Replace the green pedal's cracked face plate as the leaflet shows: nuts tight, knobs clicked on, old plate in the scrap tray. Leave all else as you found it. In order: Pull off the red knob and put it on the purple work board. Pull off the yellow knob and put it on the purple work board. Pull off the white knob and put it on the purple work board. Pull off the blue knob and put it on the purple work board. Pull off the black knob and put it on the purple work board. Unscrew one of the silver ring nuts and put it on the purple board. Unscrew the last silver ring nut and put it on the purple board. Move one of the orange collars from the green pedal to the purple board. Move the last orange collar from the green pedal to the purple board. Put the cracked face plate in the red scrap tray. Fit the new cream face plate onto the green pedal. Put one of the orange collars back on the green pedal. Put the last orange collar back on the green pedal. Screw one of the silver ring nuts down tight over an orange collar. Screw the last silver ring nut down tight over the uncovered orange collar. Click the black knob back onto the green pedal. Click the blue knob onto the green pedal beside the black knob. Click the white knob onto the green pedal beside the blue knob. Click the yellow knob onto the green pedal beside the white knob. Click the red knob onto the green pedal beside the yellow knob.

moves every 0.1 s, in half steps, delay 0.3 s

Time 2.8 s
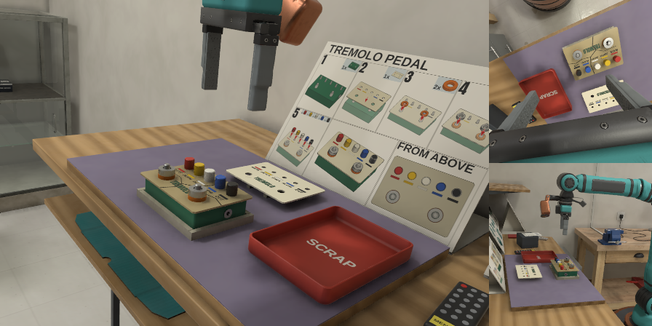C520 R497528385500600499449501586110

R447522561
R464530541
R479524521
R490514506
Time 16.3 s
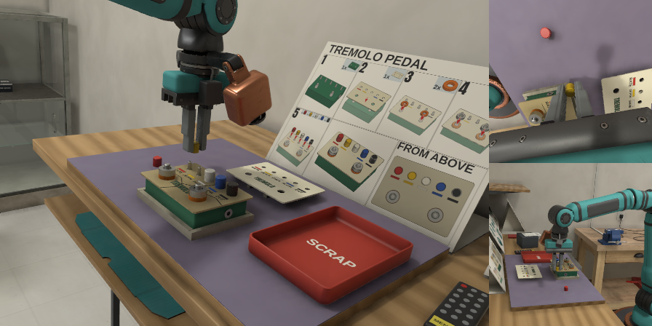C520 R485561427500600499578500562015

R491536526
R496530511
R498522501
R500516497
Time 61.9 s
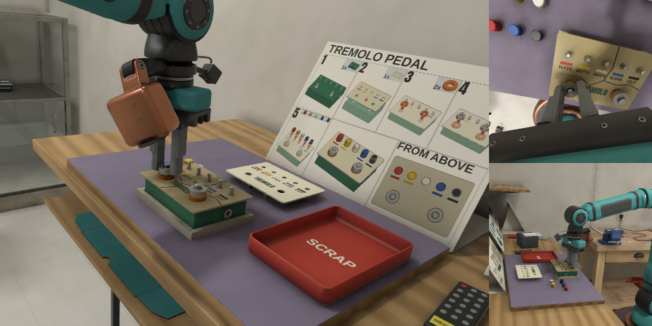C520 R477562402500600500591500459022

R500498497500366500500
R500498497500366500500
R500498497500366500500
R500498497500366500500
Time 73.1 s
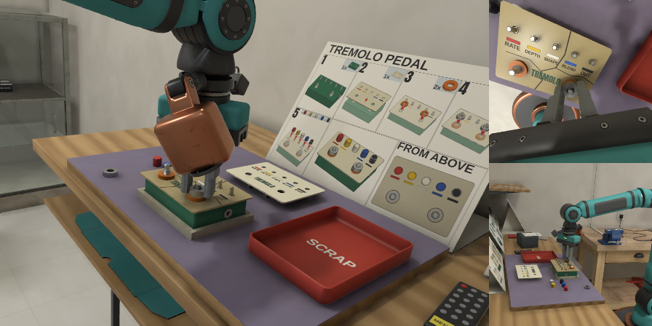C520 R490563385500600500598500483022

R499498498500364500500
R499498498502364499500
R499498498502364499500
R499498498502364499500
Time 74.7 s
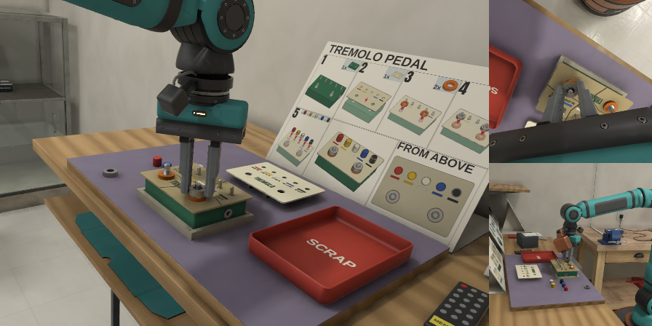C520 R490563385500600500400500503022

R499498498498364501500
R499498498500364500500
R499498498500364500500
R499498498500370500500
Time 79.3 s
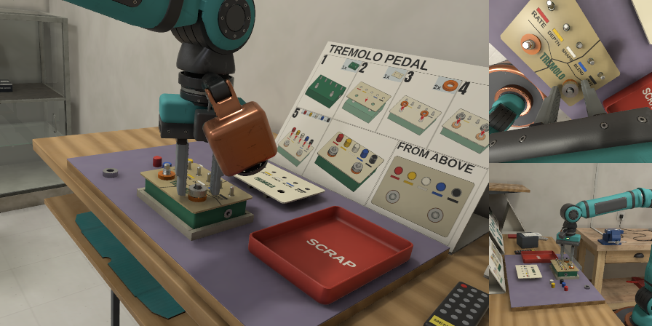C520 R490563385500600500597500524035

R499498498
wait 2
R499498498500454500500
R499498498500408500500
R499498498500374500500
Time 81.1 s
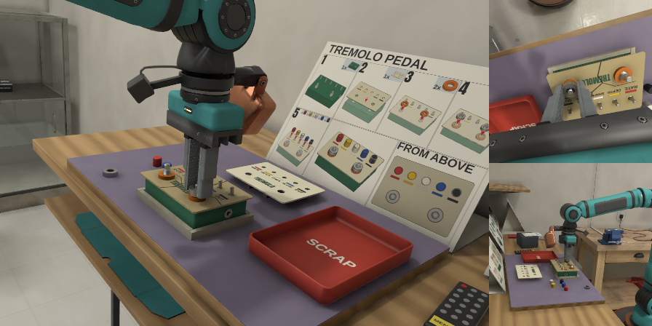C520 R490563385500600500430500572022

R499498498500362500500
R499498498500362500500
R499498498500362500500
R499498498500360500500
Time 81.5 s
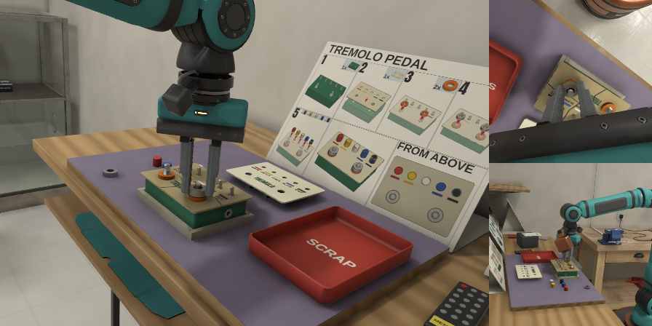C520 R490562385500600500400500497022

R499498498500360500500
R499498498500362500500
R499498498500368500500
R499498498500396500500
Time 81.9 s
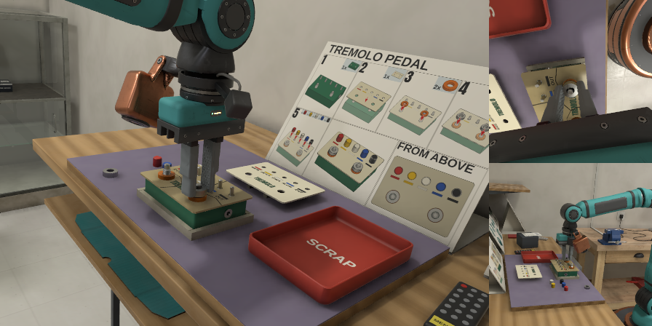C520 R490562385500600500436500423022

R499498498500430500500
R499498498500464500500
hold
hold
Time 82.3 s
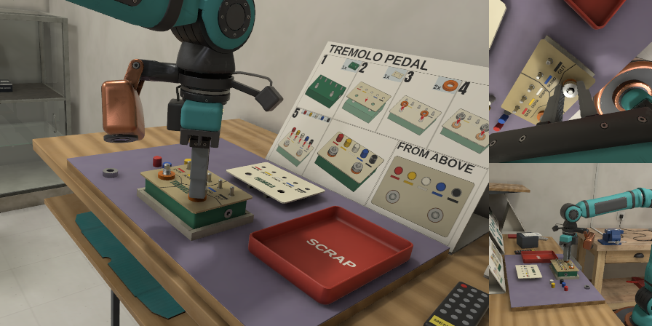C520 R490562385500600500508500400022

hold
hold
R499498498500500500513
hold
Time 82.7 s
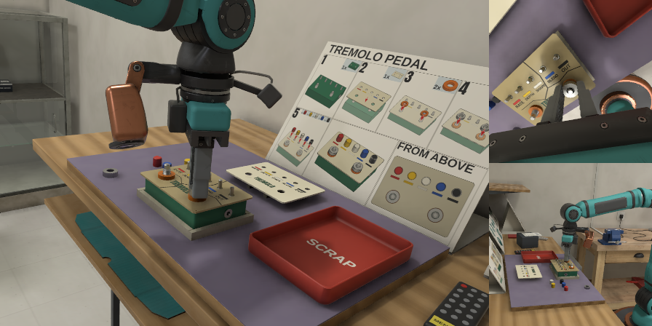C520 R490562385500600500524500403022

hold
hold
R499498498500526500500
R499498498500570500500
R499498498500610500500
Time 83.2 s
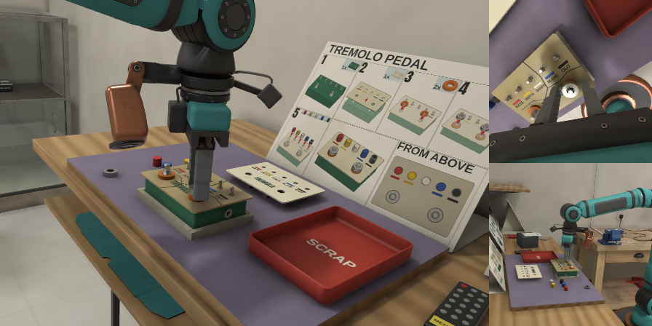C520 R490562385500600500524500403035

R499496498500630500500
R499496498500636500500
R499498498500638500500
R499498498500640500500
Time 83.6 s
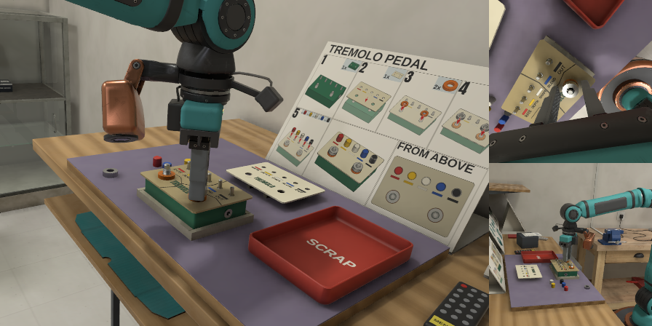C520 R490563385500600500491500400035

R499498498500640500500
R499498498502638499500
R499498498502638499500
R497498497502638499500
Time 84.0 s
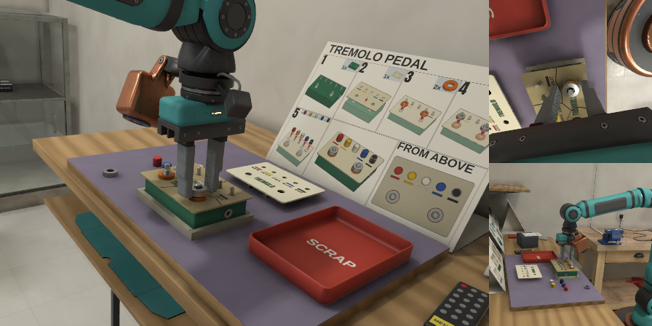C520 R490562385500600499420500440035

R499498498500638500500
R499498498500638500500
R497498500500638500500
R497496500499638498500
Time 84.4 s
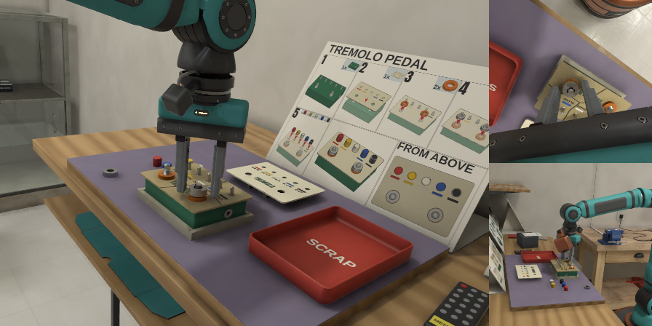C520 R490562385500600500402500519035

R499496498499638498500
R499498498499638498500
R499498498502638499500
R499498498502638499500
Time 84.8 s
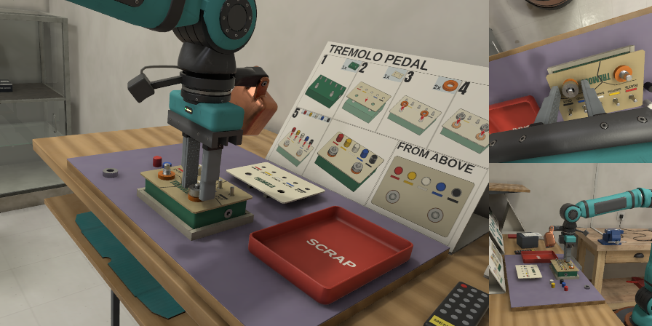C520 R490562385499600500448500586035

R499496498500638500500
R499498498500638500500
R499498498498638501500
R499498498500620500500
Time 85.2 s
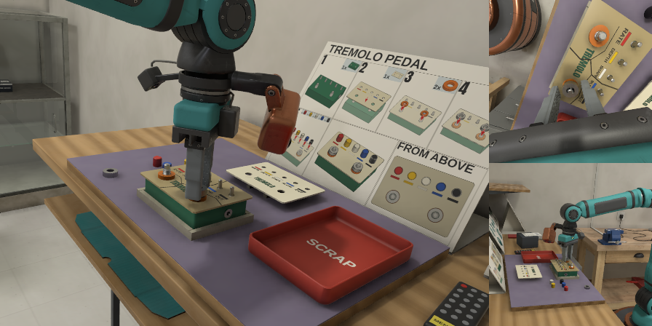C520 R490562385500600500529500596035

R499498498500588500500
R499498498500550500500
R499498498498522501500
hold
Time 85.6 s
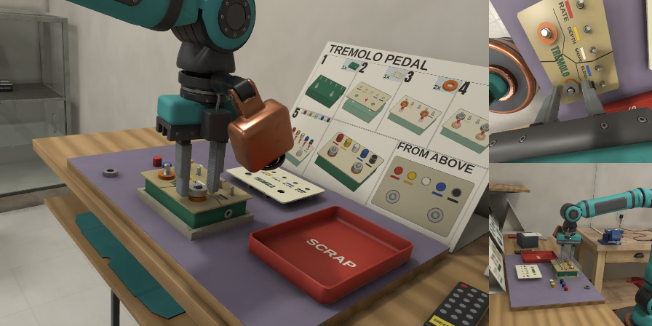C520 R490562385500600501589500545035

hold
R499498498500500500465
hold
hold
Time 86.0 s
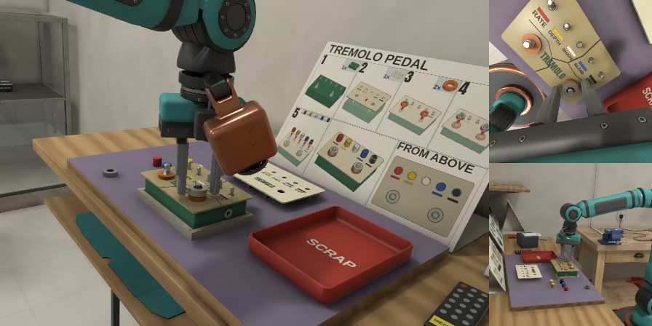C520 R490562385500600500597500524035

hold
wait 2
R499498498500454500500
R499498498500408500500
R499498498502374499500
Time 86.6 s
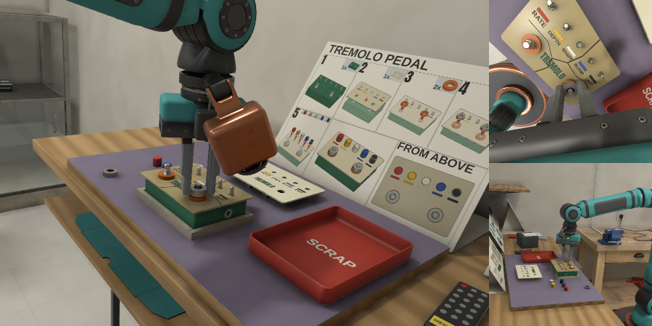C520 R490562385500600500597500524022

R499498498502364499500
R499498498502362499500
R499498498502362499500
R499498498500362500500
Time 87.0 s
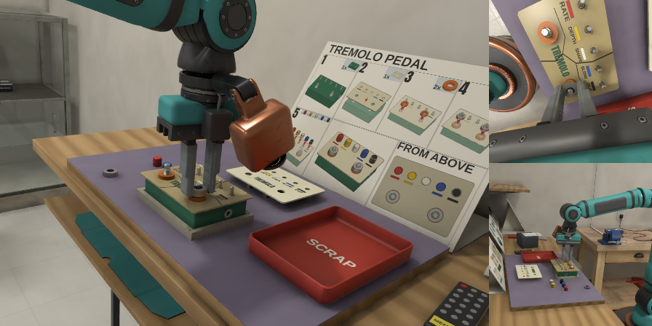C520 R490562385500600500579500562022

R499498498500362500500
R499498498500362500500
R499498498501362502500
R499498498501360502500
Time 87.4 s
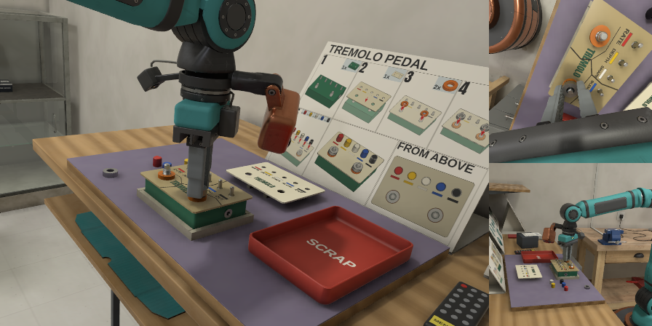C520 R490562385500600500507500600022

R499498498501360502500
R499498498501362502500
R499498498501362502500
R499498498501362502500
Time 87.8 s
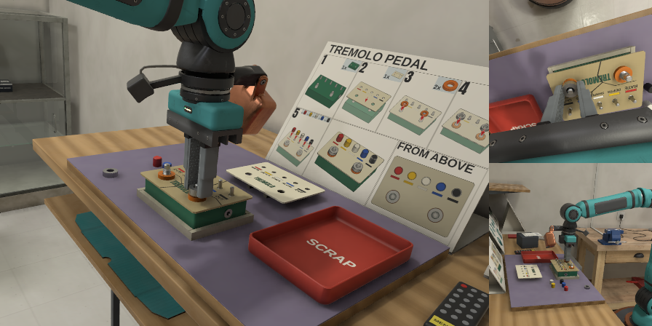C520 R490562385500600500430500572022

R499498498500362500500
R499498498500362500500
R499498498498362501500
R499498498498362501500
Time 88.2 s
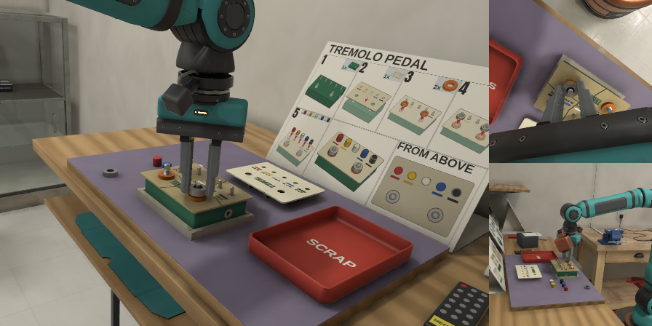C520 R490562385500600500400500496022

R499498498498362501500
R499498498500360500500
R499498498500366500500
R499498498500396500500
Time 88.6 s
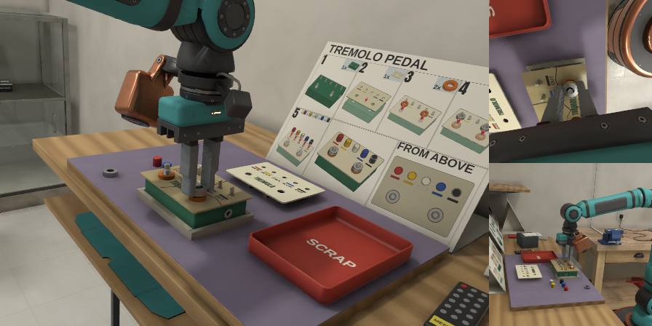C520 R490562385500600500436500424022

R499498498500432500500
R499498498500466500500
hold
hold
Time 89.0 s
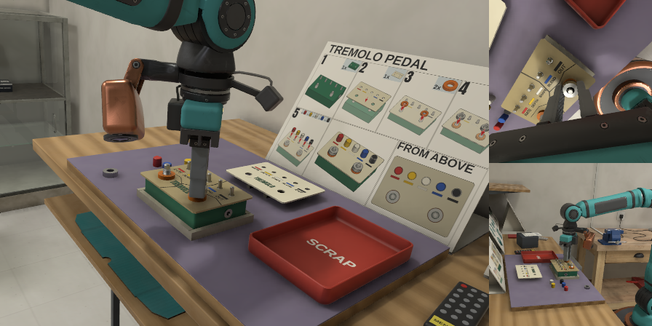C520 R490562385500600500508500400022

R499498498500498500500
hold
hold
hold
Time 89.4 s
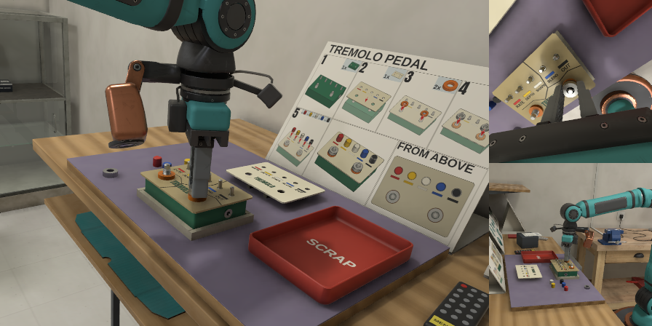C520 R490562385500600500523500403022

R499498498500500500513
hold
hold
hold
R499496498500526500500
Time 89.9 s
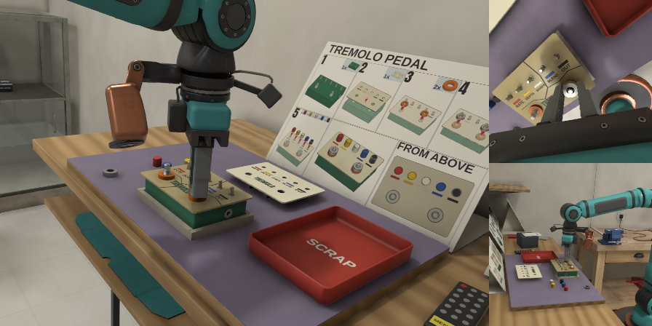C520 R490562385500600500524500403026

R499496498500570500500
R499498498500610500500
R499498498500630500500
R499498498500636500500
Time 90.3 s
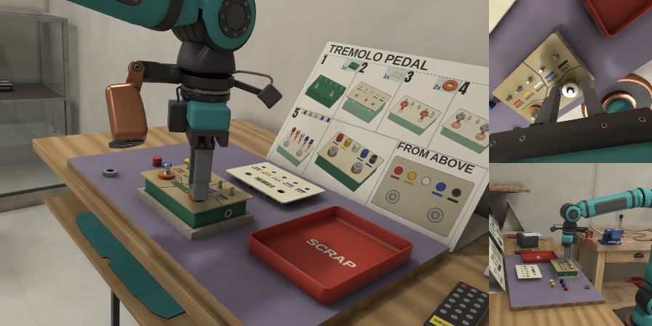C520 R490562385500600500520500402035

R499498498500638500500
R499498498500638500500
R499498498500638500500
R499498498500638500500
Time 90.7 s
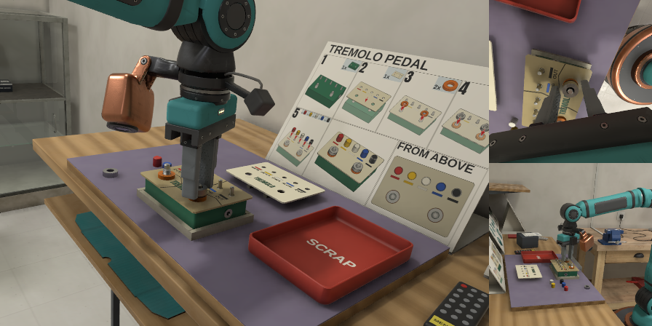C520 R490562385500600500452500412035

R499498498500638500500
R499496498502638499500
R499496498500640497500
R499496498500640497500
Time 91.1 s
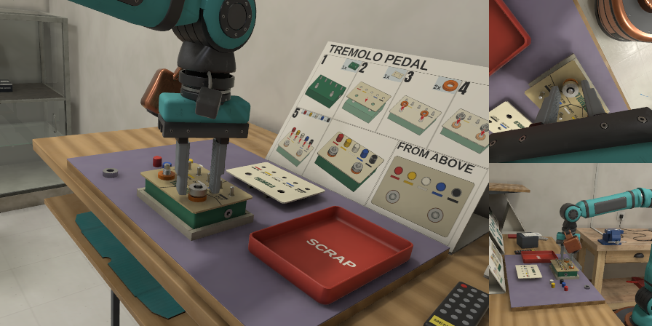C520 R490562385500600500403499477035

R499498498500638500500
R499498498500638500500
R499498498500638500500
R497498500500638500500
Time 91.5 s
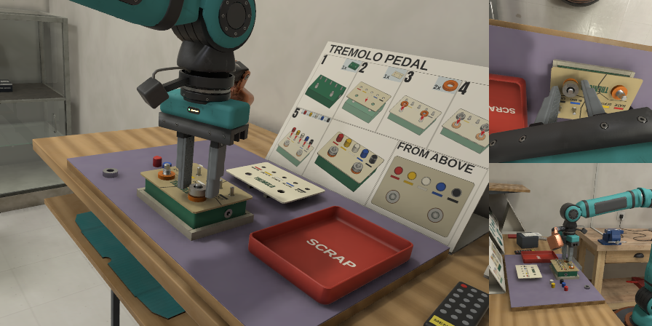C520 R490562385500600500418500558035

R497498500500638500500
R499498498499638498500
R499498498499638498500
R499498498499638498500
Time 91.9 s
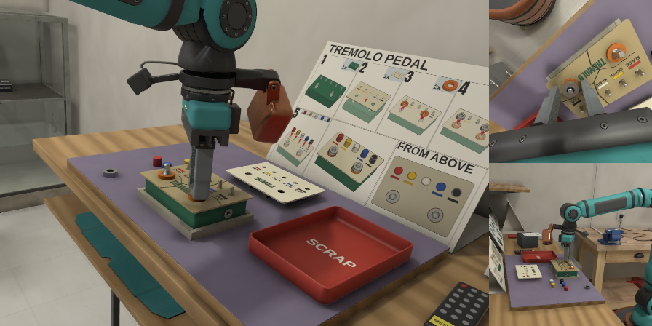C520 R490562385499600500488500599035

R499498498500638500500
R499498498500620500500
R499498498500586500500
R499498498500550500500
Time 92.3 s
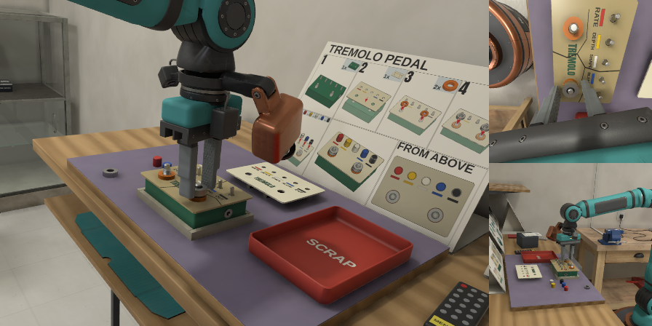C520 R490562385500600500565500576035

R499498498500524500500
hold
hold
R499498498500500500465
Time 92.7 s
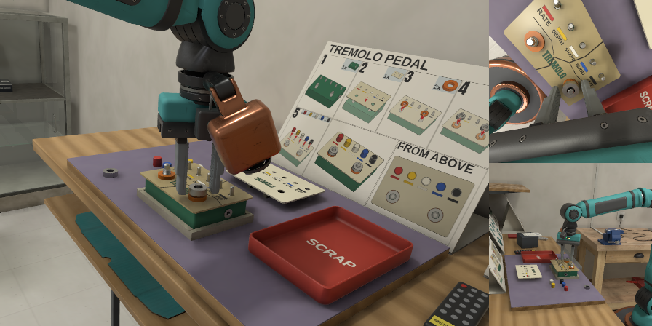C520 R490562385500600500596500527035

hold
hold
hold
hold
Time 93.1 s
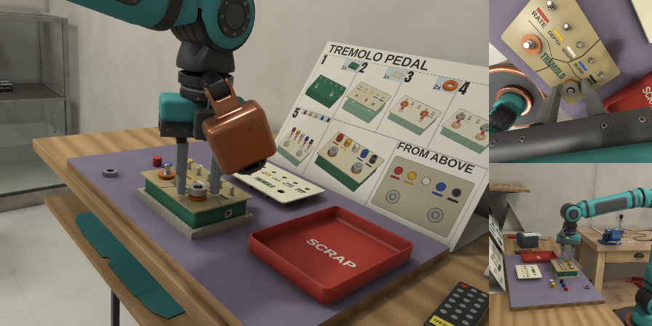C520 R490562385500600500597500523032

hold
R499498498500452500500
R499496498500406500500
R499496498500372500500
R499496498500364500500
R499496498500362500500
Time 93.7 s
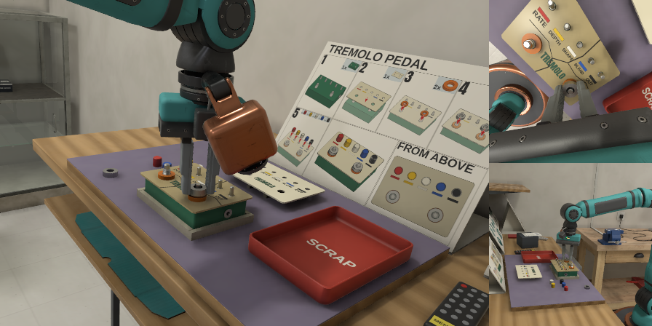C520 R490562385500600500596500529022

R499498498500362500500
R499498498500362500500
R499498498500362500500
R499496498500362500500
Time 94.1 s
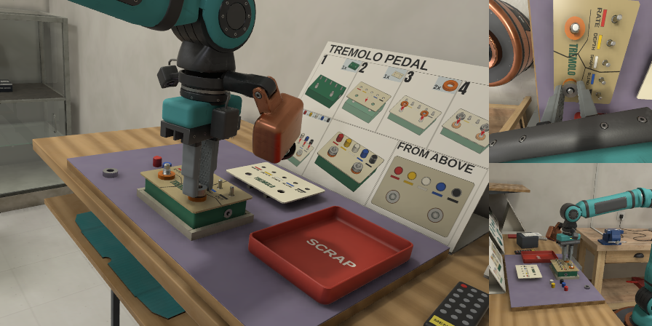C520 R490562385500600500546500589022

R499496498500362500500
R499496498500362500500
R499496498500362500500
R499496498500362500500
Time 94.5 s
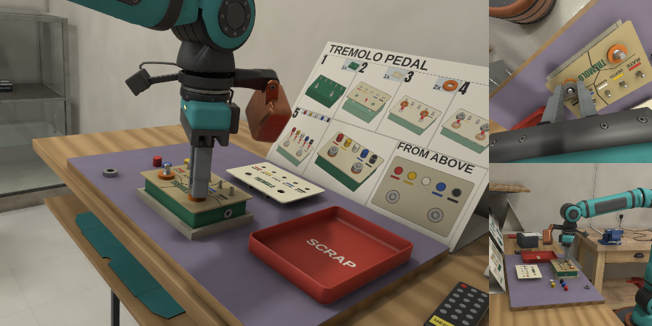C520 R490562385500600500466500594022

R499498498500362500500
R499498498500362500500
R499496498500360500500
R499496498500360500500
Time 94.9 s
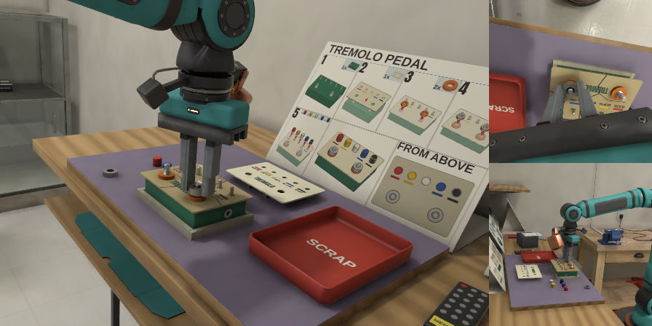C520 R490562385500600500407500537022

R499496498500362500500
R499496498500362500500
R499496498500362500500
R499496498500362500500
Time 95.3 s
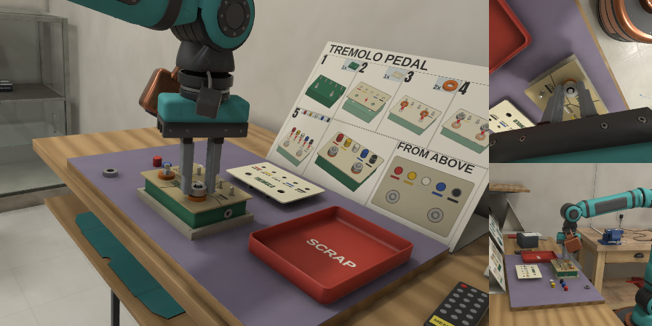C520 R490562385500600500410500456022

R499496498500368500500
R499498498500396500500
R499496498499430498500
R499492498499464498500
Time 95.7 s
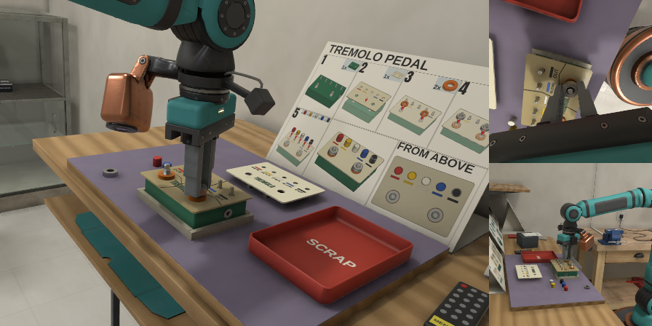C520 R490562385500600501472501404022

R499490498
R499492498
hold
R499496498
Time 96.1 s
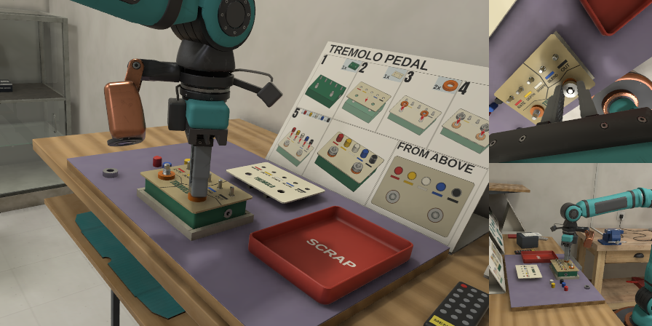C520 R490562385500600500522500402022

hold
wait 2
R499490498
R499480498
R499466498
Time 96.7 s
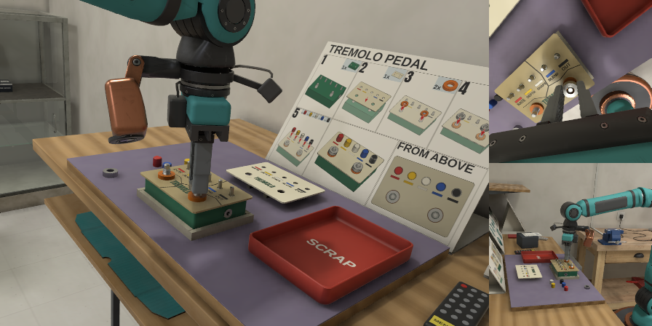C520 R490561385500600500524500403022

R497458500500504500500
R490456506500522500500
R481462514500544500500
R465476527500576500500
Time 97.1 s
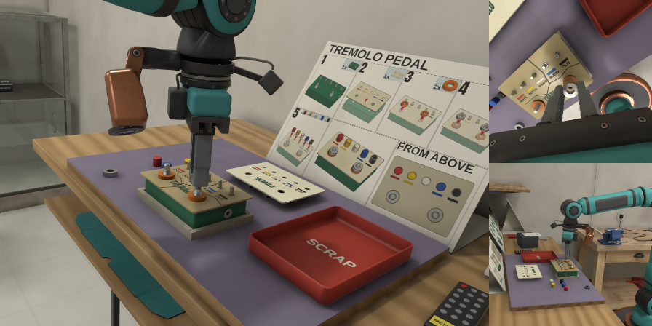C520 R490557385500600500523500403022

R453488535500600500500
R444500543501614502500
R439508545501618502500
R438516548503620500500
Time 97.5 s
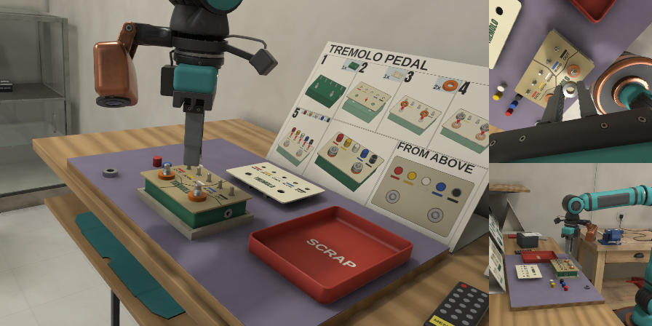C520 R487552389500600499492500400022

R437520549502620499500
R437526546502622499500
R439530545501622502500
R440534544503622500500
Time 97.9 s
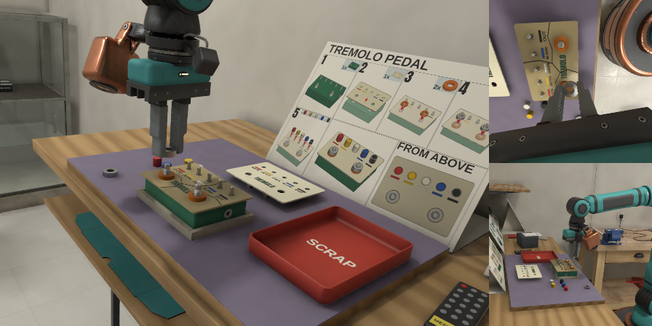C520 R477554397500600499429500430022

R443538544503620500500
R447542540502622499500
R455544534500624500500
R466544524500614500500
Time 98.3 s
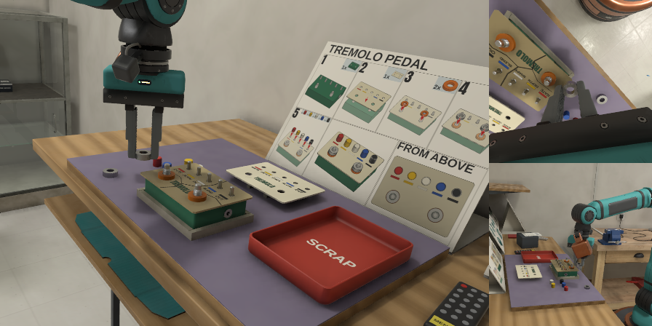C520 R466559405500600499400500496022

R476542515502596499500
R485538507502566499500
R493532501502536499500
R496526498
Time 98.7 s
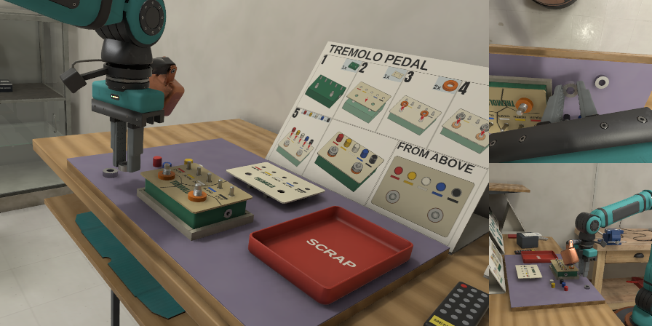C520 R459567411500600499421500562022

R499518498
R499510498
hold
R500500497
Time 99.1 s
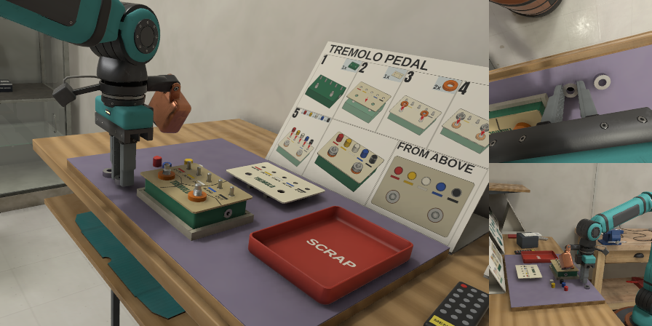C520 R458573412500600500437500578022

hold
hold
R499498498
R499498498500500500513
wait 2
